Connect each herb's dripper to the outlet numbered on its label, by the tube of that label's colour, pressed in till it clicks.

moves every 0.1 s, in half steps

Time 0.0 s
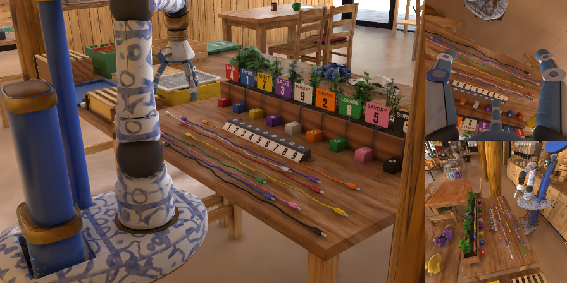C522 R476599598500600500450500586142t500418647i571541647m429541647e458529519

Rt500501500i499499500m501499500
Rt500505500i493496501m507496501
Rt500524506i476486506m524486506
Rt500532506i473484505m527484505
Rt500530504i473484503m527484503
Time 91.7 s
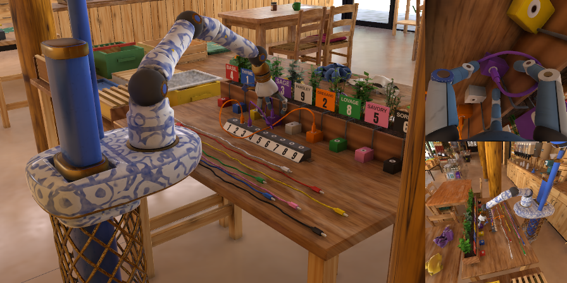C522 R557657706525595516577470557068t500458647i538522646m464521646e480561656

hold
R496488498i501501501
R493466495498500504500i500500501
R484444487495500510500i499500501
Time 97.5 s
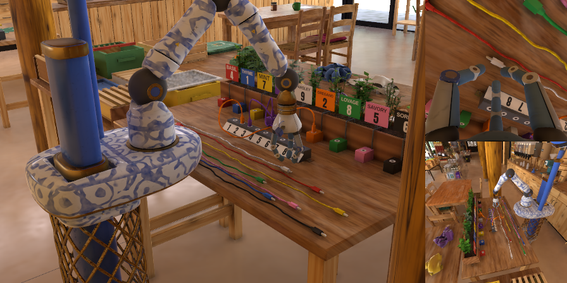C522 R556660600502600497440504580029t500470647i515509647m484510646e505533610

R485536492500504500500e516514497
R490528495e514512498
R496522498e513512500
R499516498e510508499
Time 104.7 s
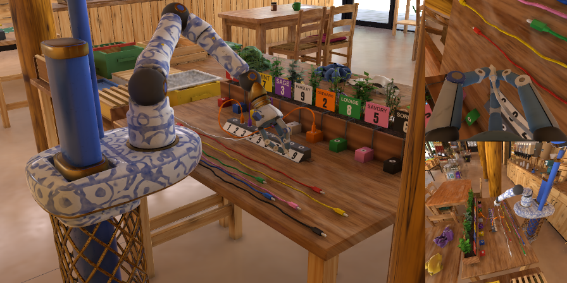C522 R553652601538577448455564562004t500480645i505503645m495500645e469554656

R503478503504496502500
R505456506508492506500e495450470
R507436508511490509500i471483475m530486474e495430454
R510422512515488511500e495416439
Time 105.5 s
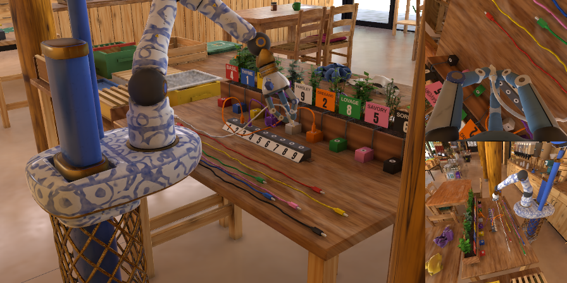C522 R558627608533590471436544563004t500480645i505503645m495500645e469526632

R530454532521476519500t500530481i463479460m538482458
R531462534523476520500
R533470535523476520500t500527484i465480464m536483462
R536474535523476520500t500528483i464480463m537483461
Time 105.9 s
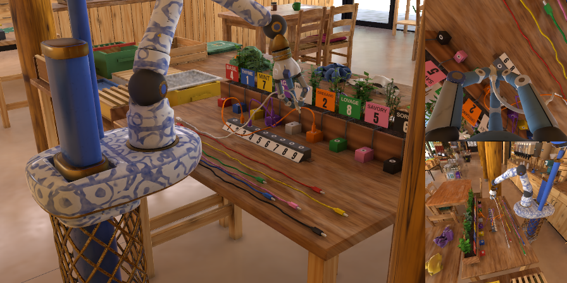C522 R564619615523597491420524555004t500481645i505503645m495500644e477521619

R536480535520476520500t500529482i463479460m538482458
R534484537520476523500
R535496538520476523500
R534512537520476523500e572544504
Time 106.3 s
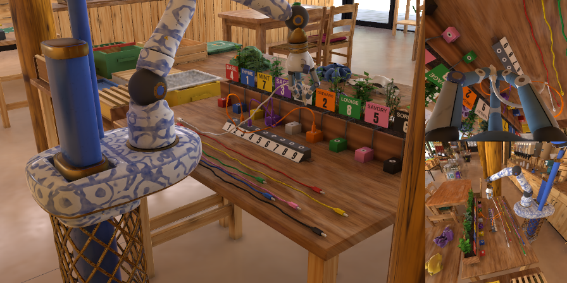C522 R571615623508599507409504542004t500481645i504503645m495500644e490525616

R529544533515480521500
R522576529510484518500
R512598516505490512500m539482457
R500604506500496506500e544540502
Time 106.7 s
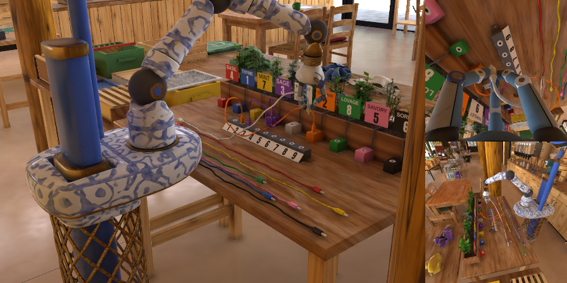C522 R576629629494599514405489530004t500481645i505503645m495500644e504536618

R488596495495500507500e535528491
R481578487494500508500e529524491
R480558486492498509500e522520492
R480540489494498508500t500527484i465480464m537483460e516514491
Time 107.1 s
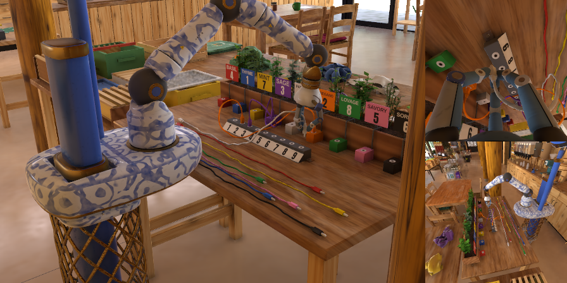C522 R573645628488599511406486530004t500481645i505503645m495500644e510542616

R488522492497500505500t500522489i470484473m533486469e509506492
Rt500520490i472485476m532487471
hold
Ri471483474
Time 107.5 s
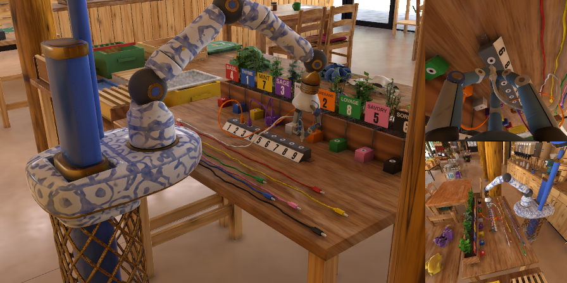C522 R571649626485599509406483530004t500480645i505503645m495500645e512543615

hold
hold
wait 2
R499506498496500498500
R497512497495500497500
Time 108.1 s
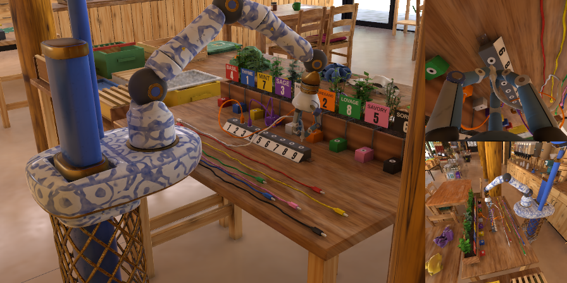C522 R571649626485599508406483530004t500480645i505502645m495500644e512543616

R497514497
R500514497499500498500
R500512500
R498510504
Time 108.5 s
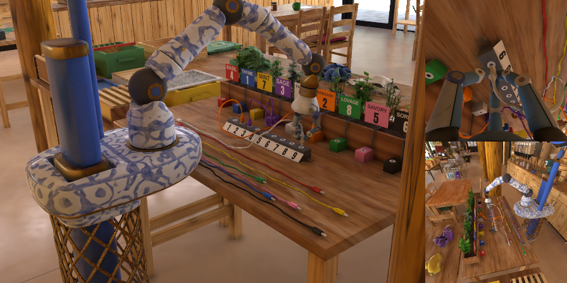C522 R571652626487599506406486530004t500480645i505502645m495500644e512544617

R498508504
R498508501
R500508500
R500510500
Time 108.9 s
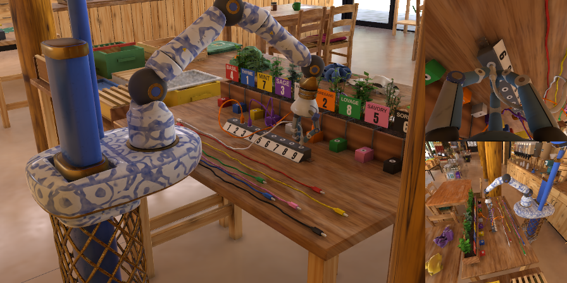C522 R570654626487599506406486530004t500480645i505502645m495500644e512545617

R500510500
R500510497t500520490i471483473m532487470
R500510497t500523488i468481468m535485465
Rt500526485i465480462m537484460
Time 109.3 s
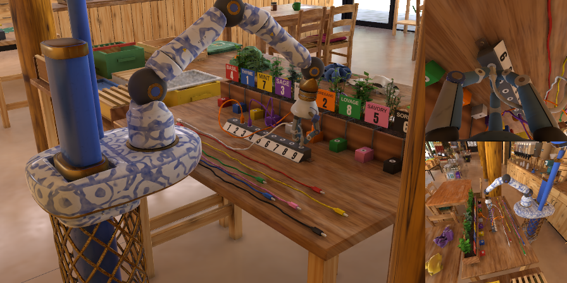C522 R570655626487599506406486530004t500480645i505502645m495500644e513545617

R500506500t500529483i462478458m539483456
hold
Ri463479459
R500508500
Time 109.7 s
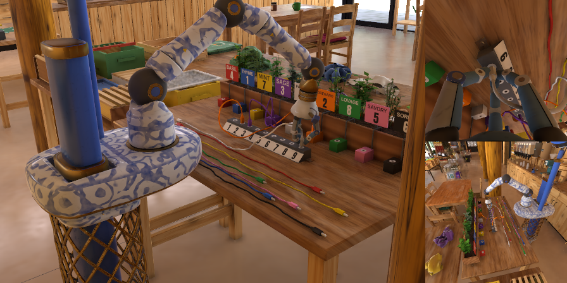C522 R570656626487599506406486530004t500480645i505502645m496500644e513546617

R500514500
R502518499
R500520497
R500524497e512510492
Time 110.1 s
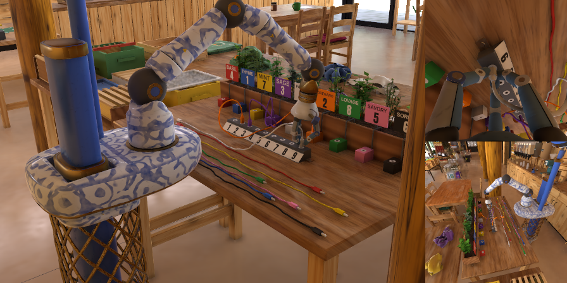C522 R571657626488599506406486530003t500481645i505503645m496500644e514546617

R502526499t500530480m536482462e514510488
R502530499e515514490
R502528496e513514491
Re510512494
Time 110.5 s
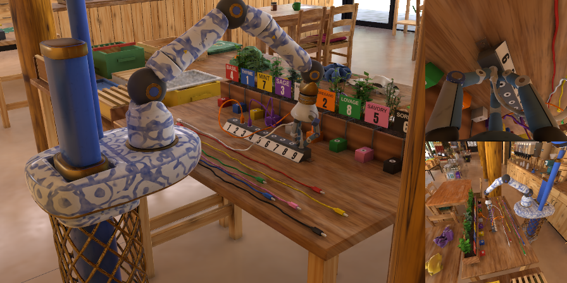C522 R571658627488599506406486530003t500482643i504504645m495501644e515547615

hold
hold
R497516497
R497506497
R497498497
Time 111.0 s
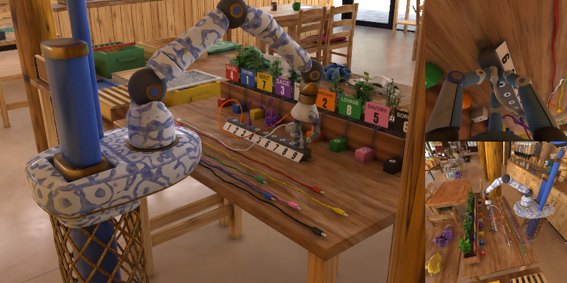C522 R571658627488599506406486530003t500483643i503505645m495501644e515546615

R497492497
R497492497
hold
hold
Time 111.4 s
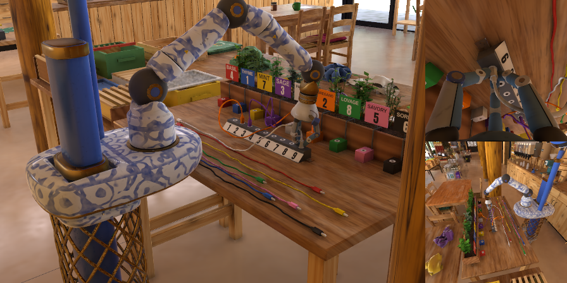C522 R571658626487599506406486530003t500482643i504504645m495500644e515546614

Rt500516493i479487483m522489484
Rt500501500i499500500m501500500
Rt500499500i501500500m499500500
Rt500499499i501501499m499501499
Rt500499499i501500499m499501499
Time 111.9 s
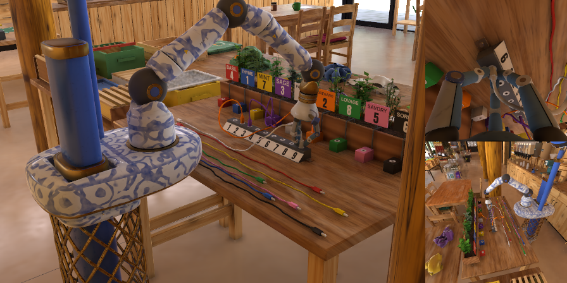C522 R570657626487599506406486530009t500479645i506505646m492501646e514546614

Rt500499499i501501499m499501499
Rt500490501i511506501m490507501
Rt500480502i521511501m481513501
Rt500477502i524512501m478515502
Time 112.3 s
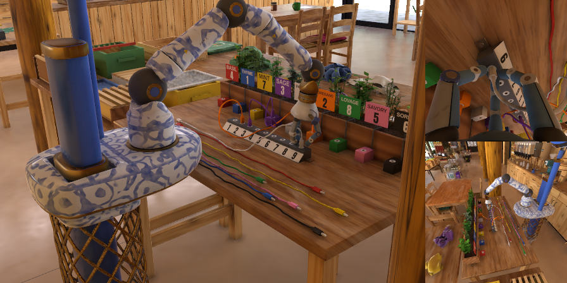C522 R570657626487599506406486530027t500469645i514510646m484507646e514545614

Rt500483501i521510500m481513501
Rt500493500
Rt500499500
Rt500503500
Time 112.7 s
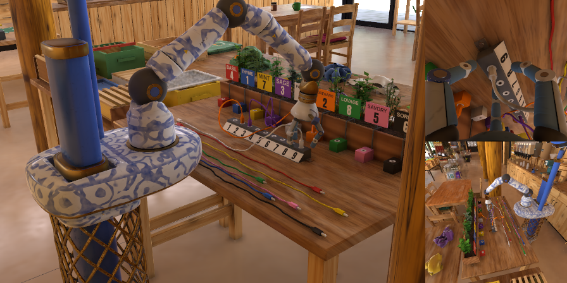C522 R570657626487599506406486530067t500454646i534519646m466519647e514545614

Rt500504500m499501500
R502486499499500498500t500504500
R506464498499500496500t500504500
R515436495498500491500
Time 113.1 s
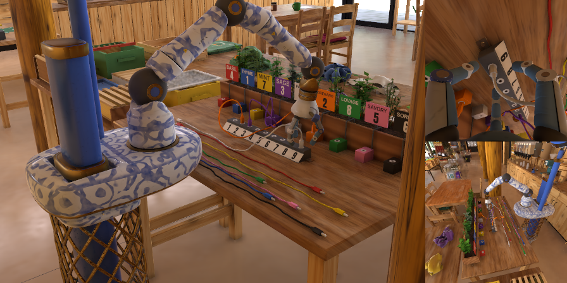C522 R571654626488599506406487531065t500458646i535520646m465520647e513543614

R528414492495500488500
R533394490494500484500
R533378490494502484500
R511378504495516488500e452458502
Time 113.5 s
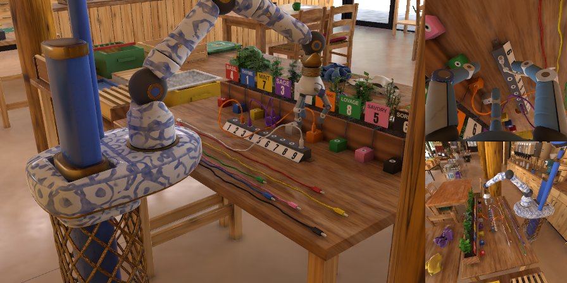C522 R578632624499600502405498531064t500460646i535520646m465520647e506534612

R480394523495540494500
R454420542497558497500
R438448551500566500500
R430476557500570503500
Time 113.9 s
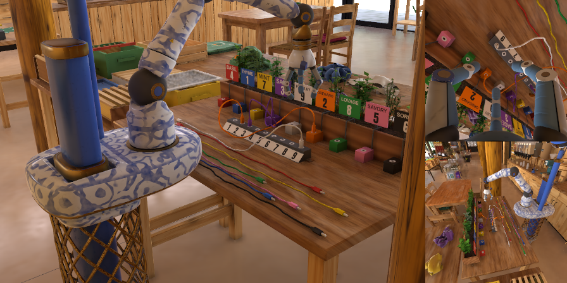C522 R570614631503600500423502564064t500460646i535520646m465520647e493526615

R424496562498570501500
R421510565498570501500
R419518565500570503500e446492533
R417522566500570503500
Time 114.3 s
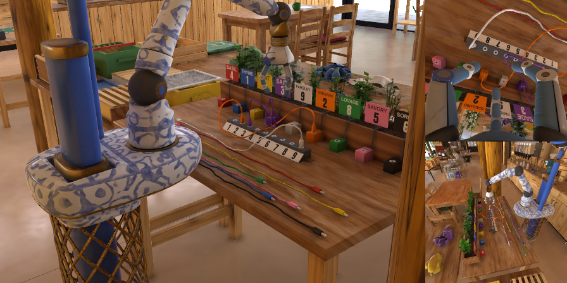C522 R556615643502600498458502591064t500460646i535520646m465520647e481523620

R417524566498570501500
R417524566500570500500
R417524566500572500500
R417524566501572502500
